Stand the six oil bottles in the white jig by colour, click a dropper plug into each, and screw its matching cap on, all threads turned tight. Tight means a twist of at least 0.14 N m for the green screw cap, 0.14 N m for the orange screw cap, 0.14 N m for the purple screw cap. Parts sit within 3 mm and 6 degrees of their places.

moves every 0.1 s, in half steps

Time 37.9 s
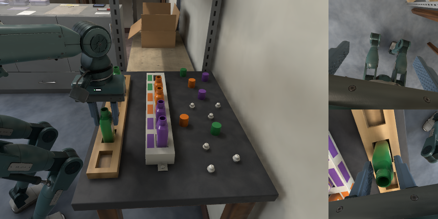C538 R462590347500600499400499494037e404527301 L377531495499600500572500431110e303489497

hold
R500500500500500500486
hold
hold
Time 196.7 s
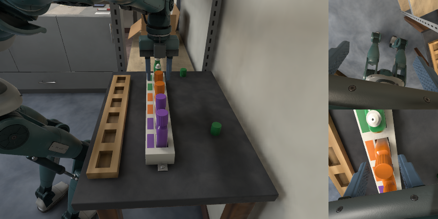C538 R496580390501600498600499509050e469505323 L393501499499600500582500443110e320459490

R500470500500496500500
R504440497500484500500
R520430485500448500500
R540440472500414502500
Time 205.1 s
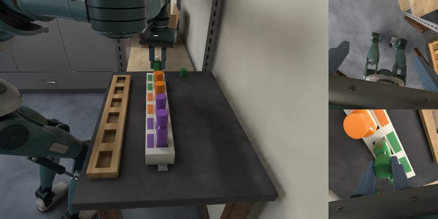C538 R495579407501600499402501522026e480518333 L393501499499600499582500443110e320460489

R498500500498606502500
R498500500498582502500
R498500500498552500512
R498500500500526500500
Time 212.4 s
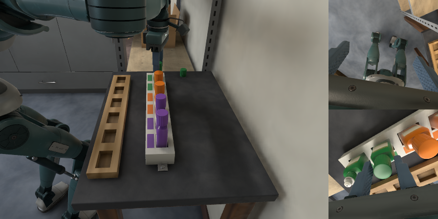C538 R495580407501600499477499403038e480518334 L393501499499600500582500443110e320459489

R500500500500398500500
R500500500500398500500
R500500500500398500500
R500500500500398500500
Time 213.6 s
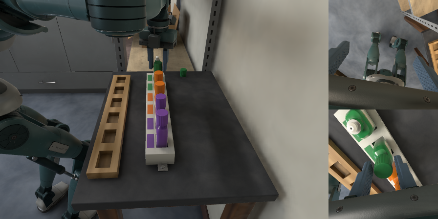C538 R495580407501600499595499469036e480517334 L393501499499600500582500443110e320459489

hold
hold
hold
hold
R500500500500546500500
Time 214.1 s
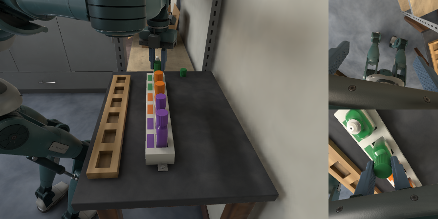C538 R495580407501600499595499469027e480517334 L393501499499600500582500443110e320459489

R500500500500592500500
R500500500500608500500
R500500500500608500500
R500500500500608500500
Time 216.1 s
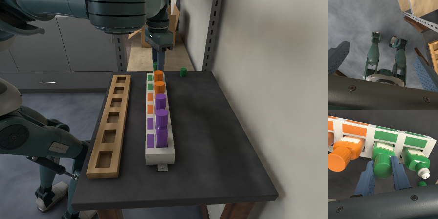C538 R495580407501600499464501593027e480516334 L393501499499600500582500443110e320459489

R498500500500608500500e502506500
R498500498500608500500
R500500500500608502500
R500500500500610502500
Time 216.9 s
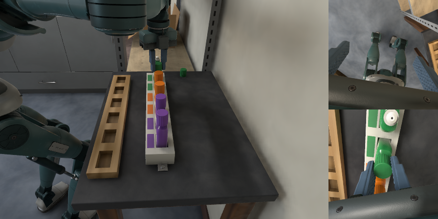C538 R495580407501600499595500532027e480517334 L393501499499600500582500443110e320459489

R498500500500554500500
R500500500500530500500
hold
hold
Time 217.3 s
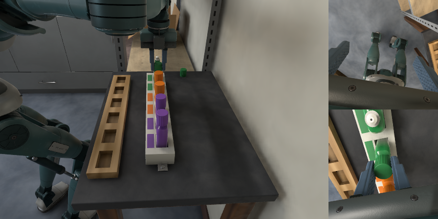C538 R495580407501600499600499508027e480517334 L393501499499600500582500443110e320459489

hold
R500500498500480500500
R500500498498462500524
R500500500498470500500
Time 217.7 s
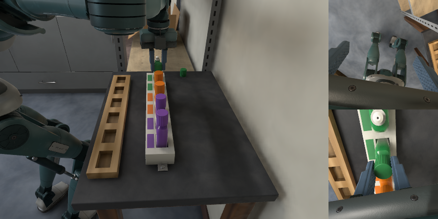C538 R495580407501600499598500518027e480517334 L393501499499600500582500443110e320459489

hold
hold
hold
hold
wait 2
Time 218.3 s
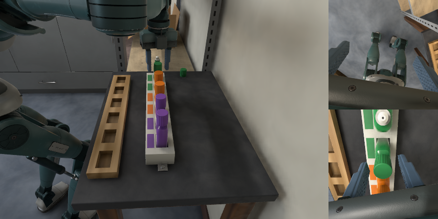C538 R495580407501600498596500527051e480517334 L393501499499600500582500443110e320459489

R500472500500498500500
R503444504500492500500
R513432518502464500500
R524438537500434500500
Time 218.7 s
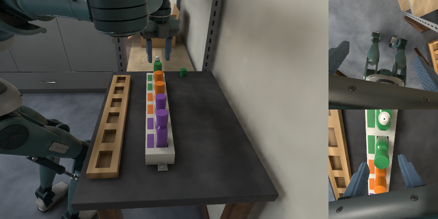C538 R496570408501600499592500538051e481518335 L393501499499600500582500443110e320459489

R537470557500422500500e539550563
R545508570500420500500e537552575
R549530576500418498500e532550582
R547540576500418498500e526542581
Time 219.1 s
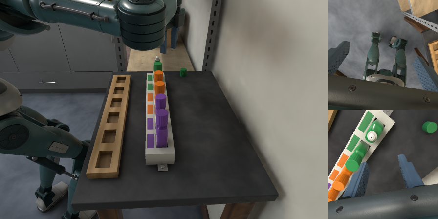C538 R505569422500600499554501584051e489529351 L393501499499600500582500443110e320459489

R547542574500420498500
R547542574500420498500
R547548572500418500500
R544552568502418500500
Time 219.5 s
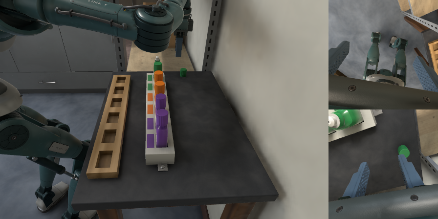C538 R515579438499600498495502600051e492536369 L393501499499600500582500443110e320459489

R536564555502420498500
R531574544502424498500
R520568527500444498500
R510554511500468498500
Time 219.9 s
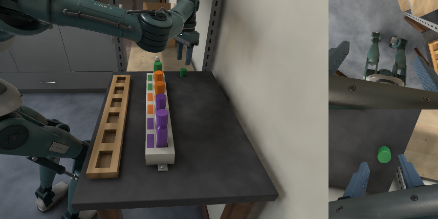C538 R521592448499600498445501584051e492541381 L393501499499600500582500443110e320459489

R502530502502488498500
hold
hold
R502500500500500500500
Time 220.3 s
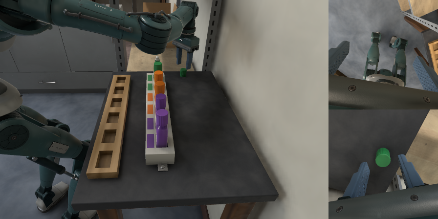C538 R521596448500600499441501581051e491542380 L393501499499600500582500443110e320459489

hold
R500500500
R500504500
R500520500
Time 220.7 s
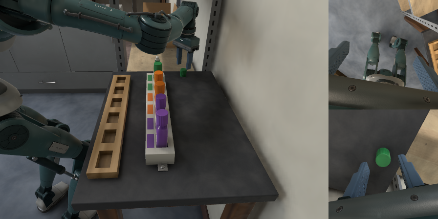C538 R522596448500600499441501580051e491542381 L393501499499600500582500443110e320459489

R502538500
R502540500
R500532502500500500485
R500520500
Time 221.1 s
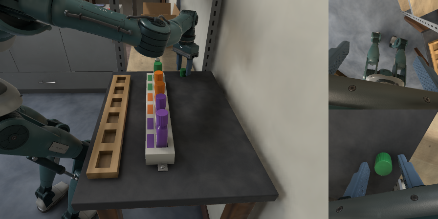C538 R522604449500600499441501580045e490545381 L393501499499600500582500443110e320459489

R500510500
R500504500
hold
R500500500500500500483
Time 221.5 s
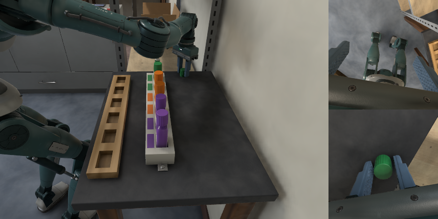C538 R522606449500600499441501580036e490546382 L393501499499600500582500443110e320459489

hold
hold
hold
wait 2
R500468500
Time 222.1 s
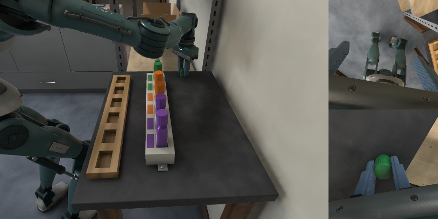C538 R522606449500600499441501581027e490545382 L393501499499600500582500443110e320459489

R498436498500494500500
R493420493500464500500
R486418488500430500500
R476426477500406500500
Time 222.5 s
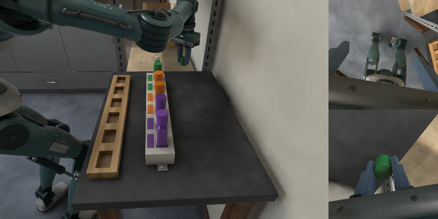C538 R520590447501600499421501561027e492540378 L393501499499600499582500443110e320459489

R465436469500394500500
R461440465498390500500
R461440465498388502500
R461440465498388502500
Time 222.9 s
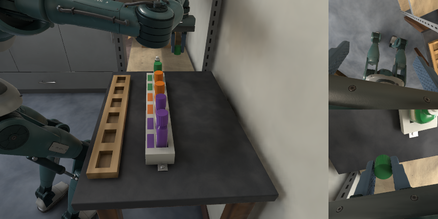C538 R512576440501600499401501484027e493534369 L393501499499600499582500443110e320459489

R461440465498388500500
R459438466500388500500
R459438466498388502500
R461440465498388502500
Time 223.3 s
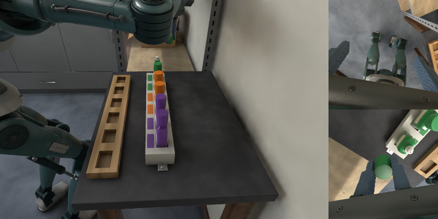C538 R505564433501600499438500422027e492529362 L393501499499600499582500443110e320459489

R461444465498388502500
R461464465500388500500
R463492467500388500500
R477532479498388500500
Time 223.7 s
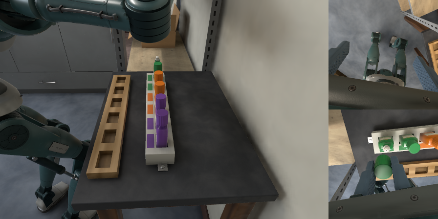C538 R495554425501600500528499404027e490526355 L393501499499600499582500443110e320459489

R493564493498392500500e492498475
R500570500500418502500e493500483
R500556502500444502500
R500530500500472500500
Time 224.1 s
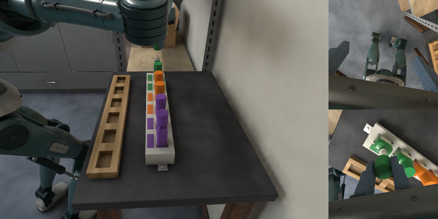C538 R494568424500600499579499439027e489526351 L393502499499600499582500443110e320460489

hold
hold
R500500500
R500504500
R500516500
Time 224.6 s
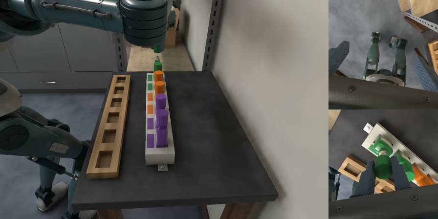C538 R494569424501600499582499442027e489527351 L393501499499600500582500443110e320460489

R500528500
R500530500
R500528500
R500524500
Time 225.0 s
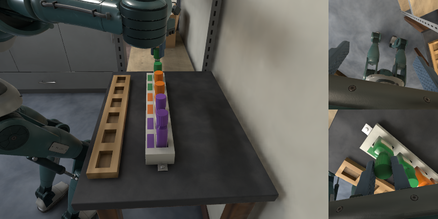C538 R494575424501600499581499442027e489527350 L393501499499600500582500443110e320460489

R500520500
R500514500
R500510500
hold
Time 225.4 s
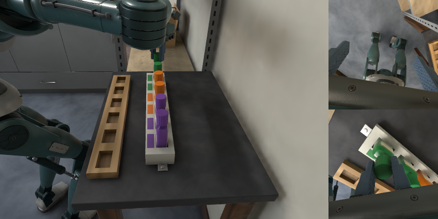C538 R494579424501600499581499442027e488528350 L393501499499600500582500443110e320460489

hold
R500500500500546500500
R500500498500592500500
R500500498500608500500
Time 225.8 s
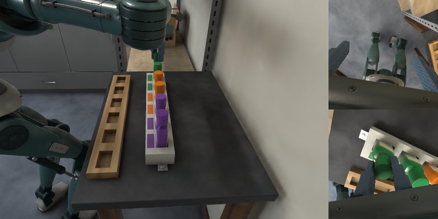C538 R494579424501600499557499418027e488528350 L393501499499600500582500443110e320460489

R500500498500610500500
R500500498500612500500
R500500498500612500500
R500500498500610500500
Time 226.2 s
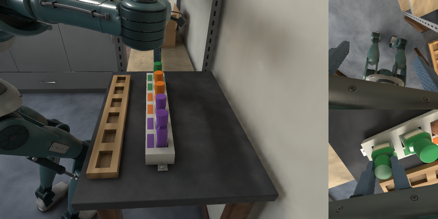C538 R494579424501600499488499401027e488528349 L393501499499600499582500443110e320460489

R500500498500612500500
R498500498498610500500
R498500498498610500500
R498500498500610500500
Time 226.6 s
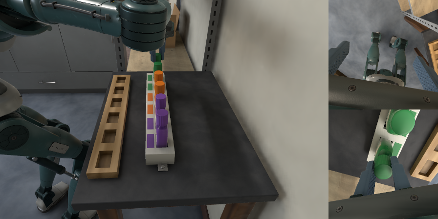C538 R494579424501600499413500451027e488529350 L393501499499600499582500443110e320460489

R498500498500610502500
R498500500500610502500e500496500
R498500500500612502500
R496500501500610500500
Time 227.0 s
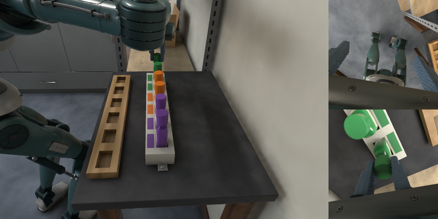C538 R494579424501600499402501522027e488528349 L393501499499600500582500443110e320459489

R496500503500606500500
R498500502500582502500
R498500500500554502512
R498500500500526502500
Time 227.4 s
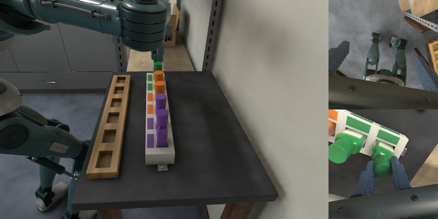C538 R494579424501600499439502579027e488529350 L393501499499600500582500443110e320459490

hold
hold
R502500500500492500500
R502500500500454500500
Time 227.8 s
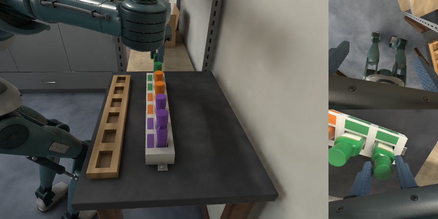C538 R494579424501600499442501582039e488529350 L393501499499600500582500443110e320459490

R502500502500412500500
R502500502500394500500
R502500500500390500500
R500500500500390500500
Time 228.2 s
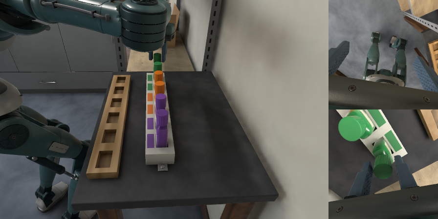C538 R494579424501600499402501522039e488529350 L393501499499600500582500443110e320459490

R500500500500390500500
R500500500500390500500e502490498
R500500500500388500500
R500498500500388500500
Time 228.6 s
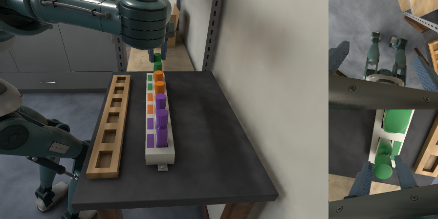C538 R494579424501600499418500443039e488528350 L393502499499600499582500443110e320460489

R498500500500388500500
R500500500500388500500
R500500500500388500500
R500500500500390500500
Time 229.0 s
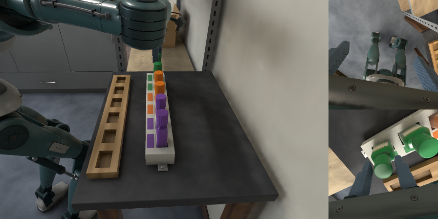C538 R494579424501600499488499401039e488528350 L393501499499600500582500443110e320460489

R500500500500390500500
R500500500500390500500
R500500500500390500500
R500500500500390500500
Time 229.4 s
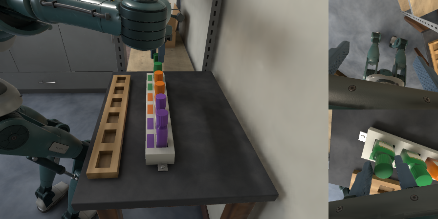C538 R494579424501600499566499425039e488528350 L393501499499600500582500443110e320460489

R500500500500394500500
R500500500500418500500
R500500500500446500500
R500500500500474500500
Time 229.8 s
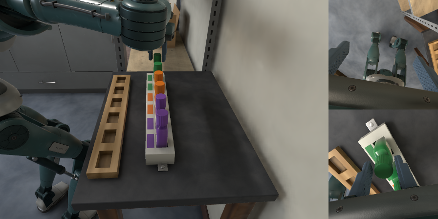C538 R494579424501600499597499477039e488528350 L393501499499600500582500443110e320460489

R500500500500492500500
hold
R500500500500500500480
hold
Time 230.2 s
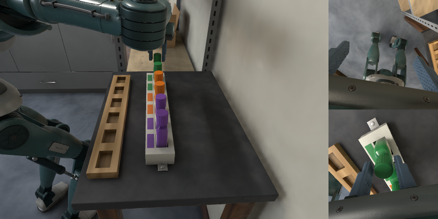C538 R494579424500600499598499481032e488528350 L393501499499600500582500443110e320460489

hold
hold
hold
hold
R500500500500542500490
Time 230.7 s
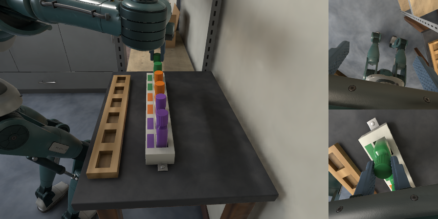C538 R494579424501600499597499477027e488528350 L393501499499600500582500443110e320460489

R500502500500586500500
R500502500500602500500
R500502498498600500500
R500502498498602500500e500496500
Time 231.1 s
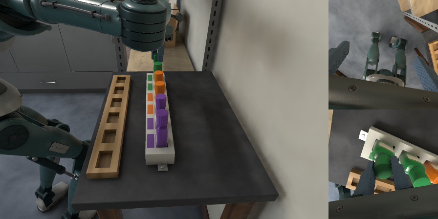C538 R494579424501600499555499417026e488529350 L393501499499600500582500443110e320460489

R500502498500602500500
R500502500500602500500
R500502500500600500500
R500502500500602502500
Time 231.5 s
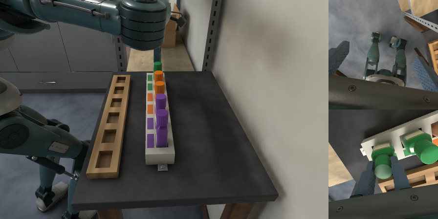C538 R494579424501600499491499400026e488528350 L393502499499600500582500443110e319459490

R498502500500602502500
R498502500500602500500
R498502500500602500500
R498502500500600502500
